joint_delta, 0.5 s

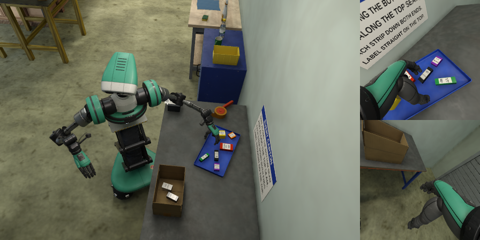R joints 0 59 36 132 75 -95 9, 379 -350 1079, 0 0 -100, 97 26 0, 96, tips 15 -10 123, 21 104 124, 4 104 126, -12 105 122, -28 103 103. L joints -13 46 36 110 50 -75 30, 418 510 923, 10 -25 -96, -83 -55 6, 69, tips 15 -5 125, 24 -89 126, 6 -89 126, -10 -40 66, -21 -39 59. Torso joints 277. Base. Camera 1302 -220 2457, -58 30 -76, 43 90 3

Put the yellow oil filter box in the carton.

R500500500500500500500499t500500500i500501500r500500500l500500500 L464437616391455529521501t500500500i500500500m500500500l500500500 B500500500
